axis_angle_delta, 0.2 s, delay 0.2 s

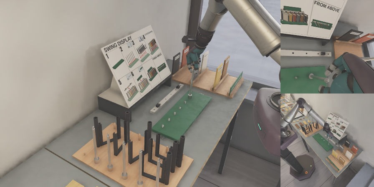R 368 -451 173, -18 27 -95, 52 -79 -32, 14, tips 16 26 125, 15 67 125, 7 43 74, -10 40 66, -21 39 60. Base. Camera 393 773 773, 17 -83 -53, -98 -21 1

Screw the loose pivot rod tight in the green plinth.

position: 0.3 0.1 0.2; rotation: -0.01 -0.02 1.00 61.8; gripper: 1.5; thumb: 0.0 0.0 0.0; index: -0.1 0.0 0.0; middle: 0.0 0.0 0.0; little: -0.1 0.0 -0.1
base: 0.0 0.0 0.0
